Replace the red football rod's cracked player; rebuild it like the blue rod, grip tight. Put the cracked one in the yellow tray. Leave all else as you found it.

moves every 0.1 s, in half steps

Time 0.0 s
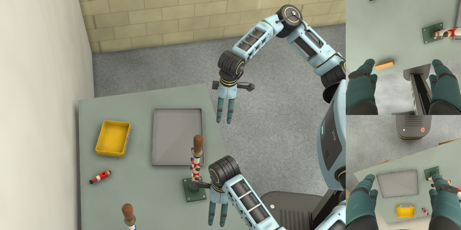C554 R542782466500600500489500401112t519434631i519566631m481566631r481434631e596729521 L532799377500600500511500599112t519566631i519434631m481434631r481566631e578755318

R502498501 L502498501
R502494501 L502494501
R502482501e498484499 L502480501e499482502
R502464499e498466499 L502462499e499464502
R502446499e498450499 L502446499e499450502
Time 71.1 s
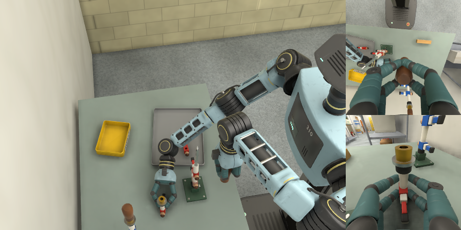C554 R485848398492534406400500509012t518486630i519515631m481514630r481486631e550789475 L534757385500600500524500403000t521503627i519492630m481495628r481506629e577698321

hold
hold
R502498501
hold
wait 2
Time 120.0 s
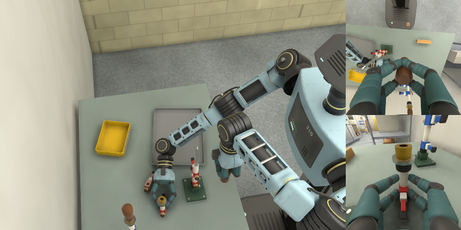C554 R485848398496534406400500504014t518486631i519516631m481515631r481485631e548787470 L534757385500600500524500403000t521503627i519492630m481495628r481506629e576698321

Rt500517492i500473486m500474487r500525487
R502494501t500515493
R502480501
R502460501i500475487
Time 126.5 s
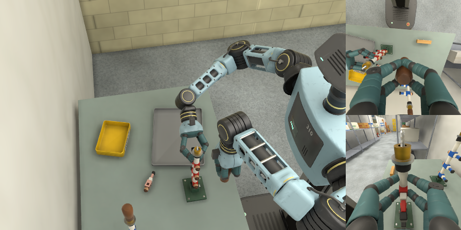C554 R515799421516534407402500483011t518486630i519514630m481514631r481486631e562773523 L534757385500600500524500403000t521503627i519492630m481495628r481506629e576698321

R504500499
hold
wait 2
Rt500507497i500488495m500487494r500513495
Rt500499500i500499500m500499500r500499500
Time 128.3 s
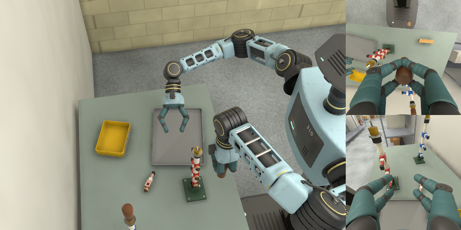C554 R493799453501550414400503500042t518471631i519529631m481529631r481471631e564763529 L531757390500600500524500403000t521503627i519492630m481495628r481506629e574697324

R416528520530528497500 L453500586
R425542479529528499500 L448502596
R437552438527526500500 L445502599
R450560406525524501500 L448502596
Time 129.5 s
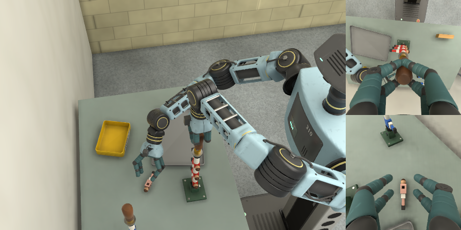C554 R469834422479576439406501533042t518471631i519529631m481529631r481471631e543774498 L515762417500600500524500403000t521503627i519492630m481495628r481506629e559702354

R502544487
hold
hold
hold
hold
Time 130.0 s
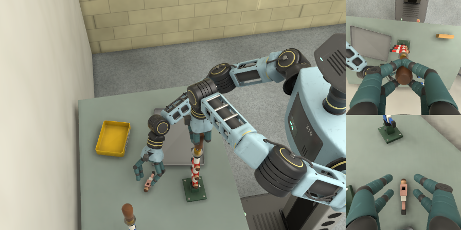C554 R469838421479577439406500533042t518471631i519529631m481529631r481471631e543776495 L515762417500600500524500403000t521503627i519492630m481495628r481506629e559702354

R502498499
L502498501503500497500
L503498503506500494500
L505502503
L504506499
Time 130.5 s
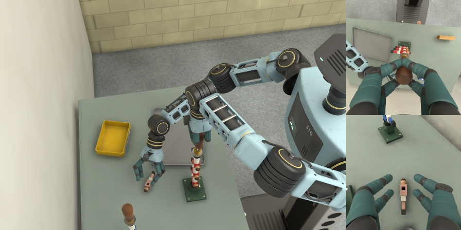C554 R469838421479577439406500533042t518471631i519529631m481529631r481471631e543776495 L516762418502600503524502403000t521503627i519492630m481495628r481506629e559703354

L504510499
L503512497
L504512499
L501510498
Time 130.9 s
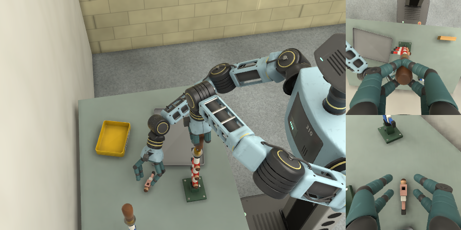C554 R469838421479577439406500533042t518471631i519529631m481529631r481471631e543776495 L516764418502600503524502403000t521503627i519492630m481495628r481506629e558703353

L501498498
L501498498
hold
hold
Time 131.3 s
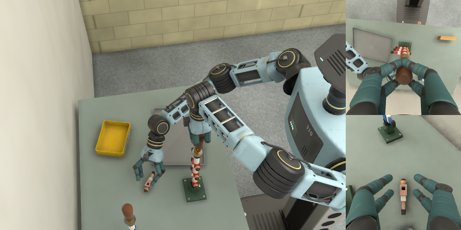C554 R469838421479577439406500533042t518471631i519529631m481529631r481471631e543776495 L516764418503600503524502403000t521503627i519492630m481495628r481506629e558704353

hold
hold
R504508499 L504494499
R504520499 L504490499
R503536497
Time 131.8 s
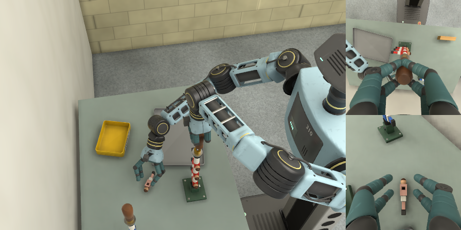C554 R469840421479577439406500533042t518471631i519529631m481529631r481471631e543777494 L516763418503600503524502403000t521502627i519492630m481495628r481506629e558703353

R503546497
R504546499
R502538499 L501498498
R502522499
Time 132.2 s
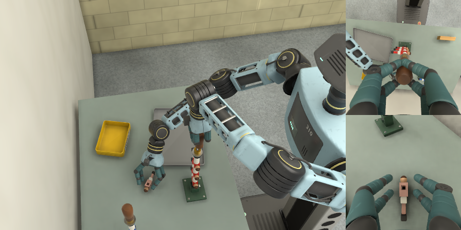C554 R469847421479577439406500533042t518471631i519529631m481529631r481471631e544779490 L516762418503600503524502403000t521502627i519492630m481495628r481506629e558703353

hold
hold
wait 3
L502500499
L502504499
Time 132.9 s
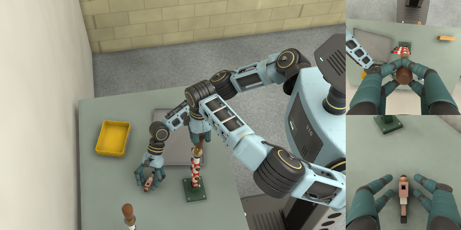C554 R469849420479577439406500533042t518471631i519529631m481529631r481471631e544780489 L516762418503600503524502403000t521502627i519492630m481495628r481506629e558703354

L502508499
L502510499
L503512497
L503512497
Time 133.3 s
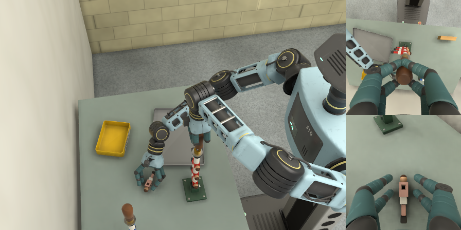C554 R469849421479577439406500533042t518471631i519529631m481529631r481471631e544780489 L515764418502600503524502403000t521502627i519492630m481496628r481506629e558704354

L503498497
hold
hold
hold
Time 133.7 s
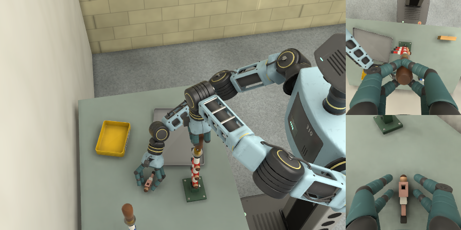C554 R469849420479577439406500533042t518471631i519529631m481529631r481471631e544780489 L515764418503600503524502403000t521502627i519492630m481496628r481506629e558704354

hold
hold
Rt500511500i500490500m500489500r500510500 L504494499
Rt500512500i500488500m500488500r500512500 L502490499
Rt500513500i500488500m500488500r500512500
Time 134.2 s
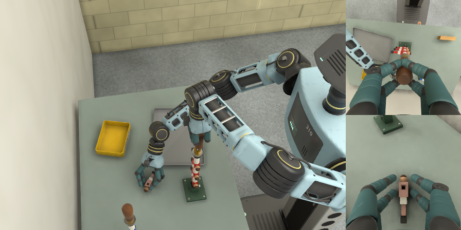C554 R469849420479577439406500533024t518481631i519521631m481520631r481479631e544780489 L515763418503600503524502403000t521502627i519492630m481496628r481506629e558703354

Rt500506500i500495500m500494500r500505500
Rt500504500i500495500m500495500r500505500
Rt500503499i500497499m500496499r500503499 L503498497
Rt500508497i500489496m500488496r500512496
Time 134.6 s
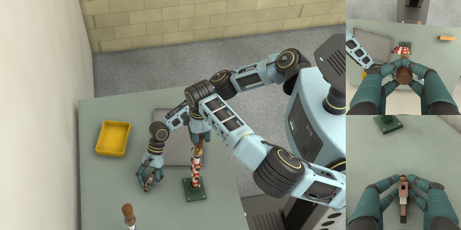C554 R469849421479577439406500533012t518487631i519515631m481516631r481484631e544780489 L515762418503600503524502403000t521502627i519492630m481496628r481506629e558703354

R504496499t500512494i500482492m500481491r500519492
R504484499t500511494i500483492m500480490r500520491
R502468499t500494502i500506503m500499500r500502500
R502444499r500502501
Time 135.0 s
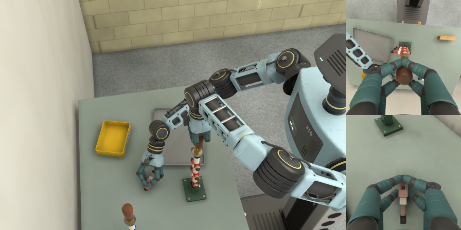C554 R469847421479577439406500533000t518493628i519506627m481514631r481485631e544779491 L515762418503600503524502403000t521502627i519492630m481496628r481506629e558703354

R502422499
R502404499i500504502m500497500r500504500
R502394499
R503394497r500505499
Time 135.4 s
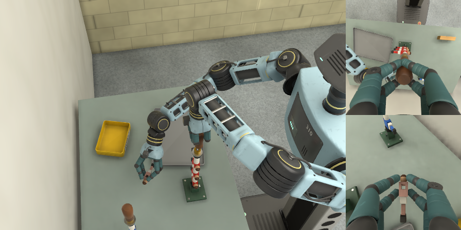C554 R469830421478577440406500533011t518486630i519513631m481516632r481484632e543775497 L515762418503600503524502403000t521502627i519492630m481496628r481506629e558703354

R503400497m500495499
R503420497r500505498
R502440499m500494498r500505498e491474511
R502464499
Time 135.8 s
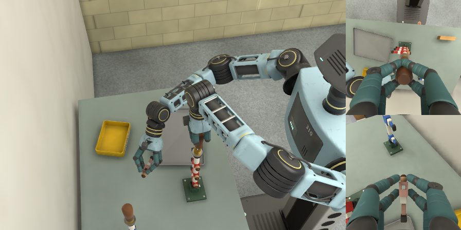C554 R469817420478577440406500533011t518486630i519514631m481516632r481485632e542770501 L515762418503600503524502403000t521502627i519492630m481496628r481506629e558703354

Rm500493498r500506498
Rr500506497
R503498497m500493497
Rr500507497
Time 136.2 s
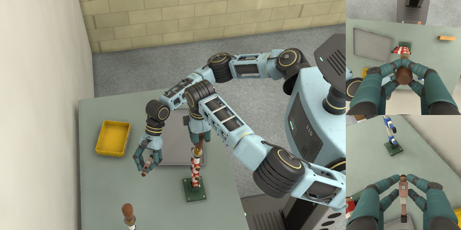C554 R469816421479577439406500533011t518486630i519514631m481516632r481485632e541769502 L515762418503600503524502403000t521502627i519492630m481496628r481506629e558703354

Rm500492497
hold
Rm500492497r500508497
L504498499
Rm500491497 L506500498
Rr500509497 L506502498
L506508498
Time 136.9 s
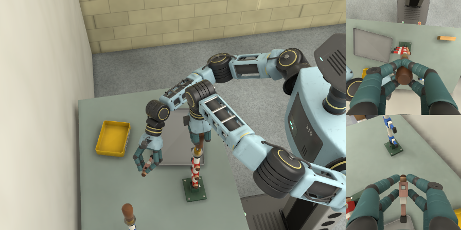C554 R469816420479577439406500533011t518486630i519514631m481515632r481485631e541769501 L516763418503600503524502403000t521502627i519492630m481496628r481506629e558703353

L504510499
Rm500490496r500510497 L503512497
L503512497
L503498497
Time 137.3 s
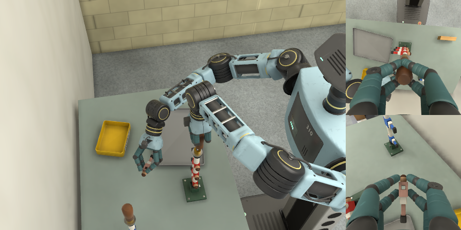C554 R469816420479577439406500533011t518486630i519514631m481515631r481485632e541769501 L516764418502600503524502403000t521502627i519492630m481496628r481506629e558703353

Rm500490496r500511496
Rm500489496
hold
Rr500512496
hold
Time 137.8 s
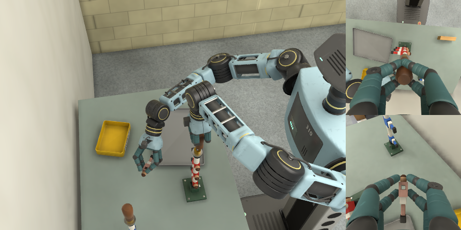C554 R469816420479577439406500533011t518486630i519514631m481515631r481485632e541769501 L516764418503600503524502403000t521502627i519492630m481496628r481506629e558703353

hold
Rm500488496 L502492499
Rr500513495 L502490499
hold
hold
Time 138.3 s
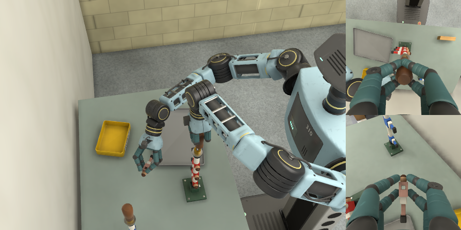C554 R469816420479577439406500533011t518486630i519514631m481515632r481485632e541769501 L516762418503600503524502403000t521502627i519492630m481496628r481506629e558703354

Rm500487495r500513495 L503498497
L503498497
Rr500514495
Rm500486495
Rr500514494 L501498498
Rm500486494 L499498496
L499502496
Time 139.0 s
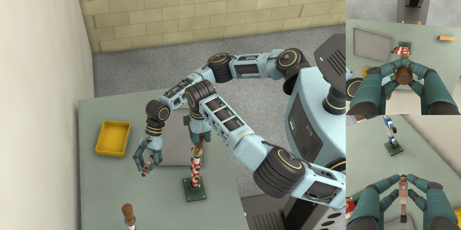C554 R469816420479577439406500533011t518486630i519514631m481515632r481485631e541769501 L516762418503600503524502403000t521502627i519492630m481496628r481506629e558703353

Rm500485494r500515494 L501508496
L503510497
L503512497
L504512499
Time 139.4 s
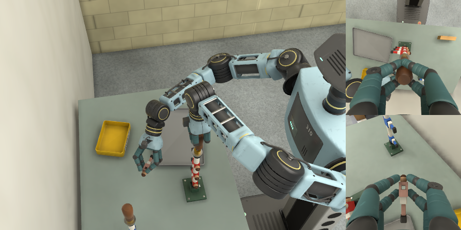C554 R469816420479577439406500533011t518486630i519514631m481515631r481485631e541769501 L515764418503600503524502403000t521502627i519492630m481496628r481506629e558704353

L504498499
Rm500484494
Rm500484493 L501498498
Rr500516493
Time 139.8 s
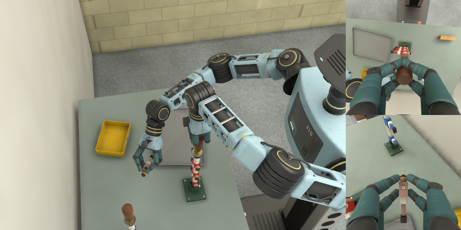C554 R469816420479577439406500533011t518486630i519514631m481515631r481485631e541769501 L515764418503600503524502403000t521502626i519492630m481496628r481506629e558704353

hold
hold
Rm500483493 L504494499
L504490499
Rr500517493
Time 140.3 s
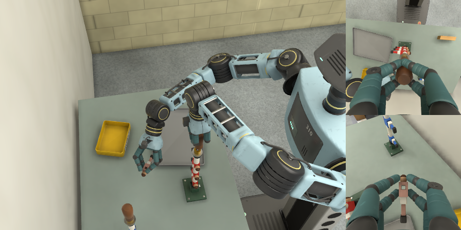C554 R469816420479577439406500533011t518486630i519514631m481515631r481485631e541769501 L515763418503600503524502403000t521502627i519492630m481496628r481506629e558703353

hold
hold
Rm500482492 L501498498
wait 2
Rr500518492
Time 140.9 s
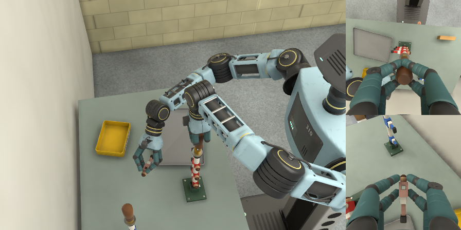C554 R469816420479577439406500533011t518486630i519514631m481515631r481485631e541769501 L515762418503600503524502403000t521502627i519492630m481496628r481506629e558703353

L504498499499500504500
Rm500481492 L504498499498500507500
L504498499497500509500
L504502499498500507500
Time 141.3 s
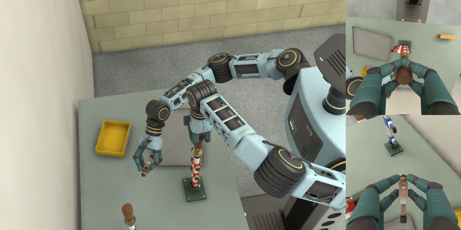C554 R469816420479577439406500533011t518486630i519514631m481515631r481485631e541769501 L515762418500600502524502403000t521502627i519492630m481496628r481506629e559702353

L504506499
Rr500519492 L504510499
Rm500480491 L503512497
L503514497
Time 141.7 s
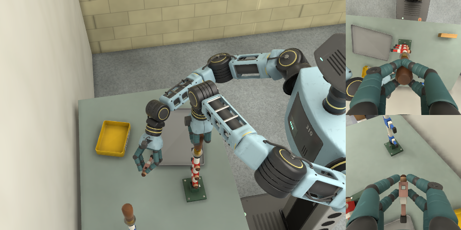C554 R469816420479577439406500533011t518486630i519514631m481515631r481485631e541769501 L515764418498600502524502403000t521502627i519492630m481496628r481506629e559702353

Rr500519491 L504514499
L504514499
L504512499
Rr500520491 L504510499
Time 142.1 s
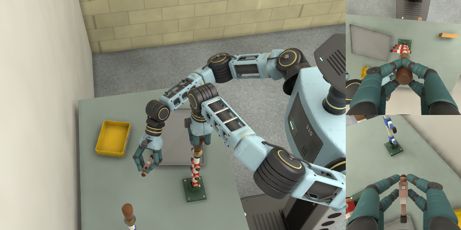C554 R469816420479577439406500533011t518486630i519514631m481515631r481486631e541769501 L515766418498600501524502403000t521502627i519492630m481496628r481506629e558703353

Rm500479491
L504502499
hold
Rm500479490
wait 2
Rm500478490 L504502499497508497500
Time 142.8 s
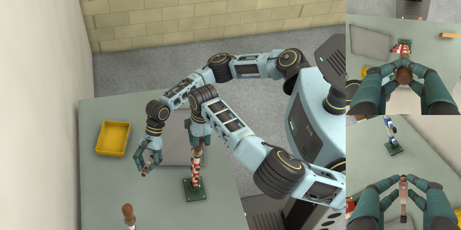C554 R469816420479577439406500533011t518486630i519514631m481515631r481486631e541769501 L515767418498600502524502403000t521502627i519492629m481496628r481506629e558703353

Rr500521491 L505502496496518495500
L505502496496536495500
L505502496499556496500
Rr500521490 L505502496499588498500
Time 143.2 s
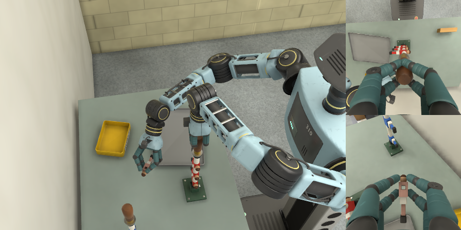C554 R469816421479577439406500533011t518486630i519514631m481514631r481485631e541769501 L515767418500600500507500400000t521502627i519492630m481496628r481506629e557705353

L505502496500614500500
Rr500522490 L505502496500630500500
Rm500477489 L503502495498636501500
L503502495498638501500
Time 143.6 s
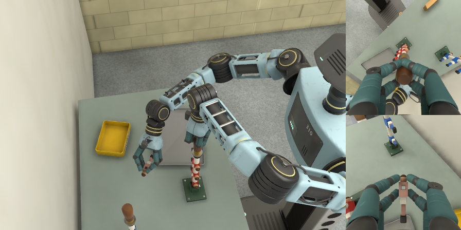C554 R469816421479577439406500533011t518486630i519514631m481514631r481485631e541769501 L515767418500600501442500419000t521502627i519492630m481496628r481506629e556709352

L501502496498638501500
L501502496498638499500
L501502496498638501500
L499502496498640501500
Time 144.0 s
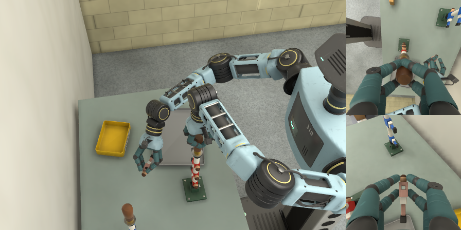C554 R470816420479577439406500533011t518486630i519514631m481514631r481485631e541769501 L516767418500600501401500485000t521502627i519492630m481496628r481506629e554713351

Rr500523489 L499502496498640501500
L499502498498640501500
L499502498498638501500
Rm500476489 L499502498501638502500
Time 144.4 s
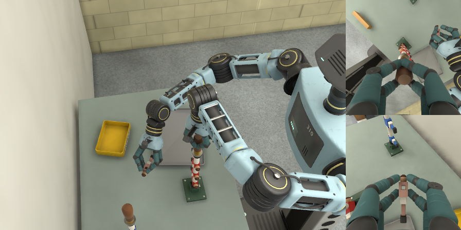C554 R470816420479577439406500533011t518486630i519514631m481514631r481486631e541769501 L516767417501600500415500553000t521502627i519492630m481496628r481506629e553716350

L498502501501638502500
L498502501501640502500
Rm500476488r500524489 L498502501501640502500
L501502502501640502500e496510501
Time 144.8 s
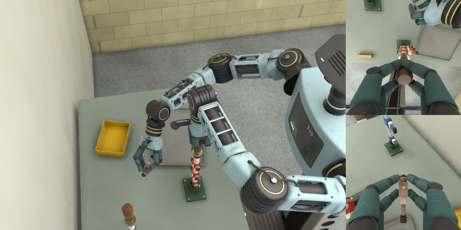C554 R470816420479577439406500533011t518486630i519514631m481514631r481485631e541769501 L516767417501600500489500599000t521502627i519492630m481496628r481506629e552719350

Rr500524488 L501502502501638502500
L501502502501638502500
L501502504501638502500
L503502503501640502500
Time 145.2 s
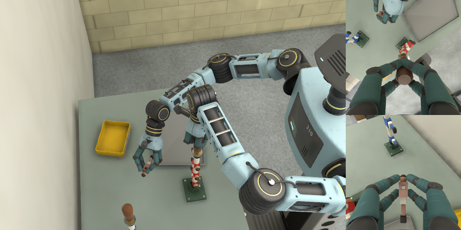C554 R469816420479577439406500533011t518486630i519514631m481514631r481485631e541769501 L515767417501600500564500577000t521502627i519492630m481496628r481506629e551721350

L503502503502640501500
Rm500475488r500525488 L503502503502640499500
L505502503502640499500
Rm500475487 L505502503500640500500
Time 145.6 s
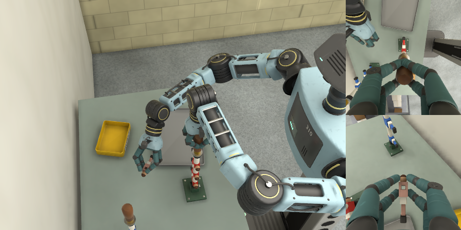C554 R469816420479577439406500533011t518486630i519514631m481514631r481486631e541769501 L515767417500600499600500507000t521502627i519492630m481496628r481506629e551723350

L505502503502638499500
Rr500525487 L506502500502638499500
L506502500502632499500
L506502500502596499500
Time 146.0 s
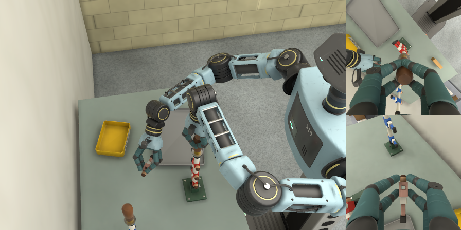C554 R469816420479577439406500533011t518486630i519514631m481514631r481486631e541769502 L515767417500600500575500434000t521502627i519492630m481496628r481506629e550725350

Rr500526487
hold
hold
hold
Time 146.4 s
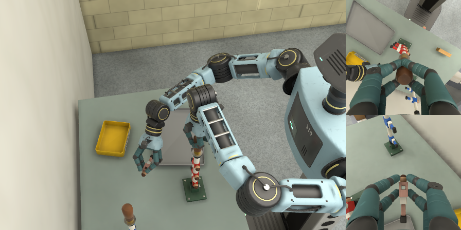C554 R469816420479577439406500533011t518486630i519514631m481514631r481486631e541769502 L515767417500600500558500419000t521502627i519492630m481496628r481506629e550725350

Rm500474487
L504498499500500500500
hold
Rm500474486
Rr500527486
L504498499500500500500
hold
Lm500534470r500464468
Lt497481485i500538467m500533470r500465468
L503500497t498482486i500537469m500532471r500465469
Lt498490493i500526481m500521483r500476482
L505502496501496498500t497507502i500504497m500499498r500498497
